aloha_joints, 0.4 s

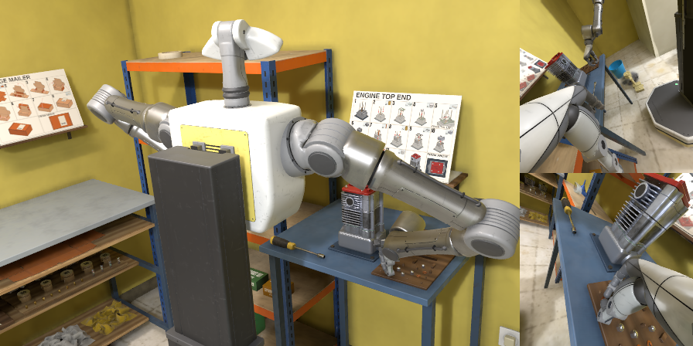R joints 24 62 -75 119 12 -33 47, 455 -198 13, 0 4 -100, 73 68 3, 0, tips 18 43 122, 19 63 124, 7 47 72, -11 44 64. L joints 15 101 -65 140 80 -16 -36, 311 359 116, 0 0 -100, -30 95 0, 74, tips 9 10 133, 16 -112 134, 6 -47 81, -11 -43 72. Torso joints 878. Base. Camera -827 -788 817, 73 61 -31, 62 -78 -8
[0.263, 1.764, -1.138, 2.450, 1.405, -0.283, -0.629, 0.71, 0.009, 0.010, 0.133, 0.016, -0.112, 0.134, 0.006, -0.047, 0.081, -0.011, -0.043, 0.072, 0.424, 1.082, -1.304, 2.081, 0.205, -0.583, 0.823, 0.00, 0.018, 0.043, 0.122, 0.019, 0.063, 0.124, 0.007, 0.047, 0.072, -0.011, 0.044, 0.064, 0.878, 0.000, 0.000, 0.000]

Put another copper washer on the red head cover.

[0.264, 1.764, -1.138, 2.450, 1.408, -0.283, -0.631, 0.71, 0.009, 0.010, 0.133, 0.017, -0.113, 0.134, 0.006, -0.047, 0.081, -0.011, -0.043, 0.072, 0.526, 1.129, -1.322, 2.163, 0.308, -0.629, 0.805, 0.00, 0.018, 0.046, 0.121, 0.020, 0.059, 0.122, 0.007, 0.048, 0.071, -0.011, 0.046, 0.063, 0.878, 0.000, 0.000, 0.000]
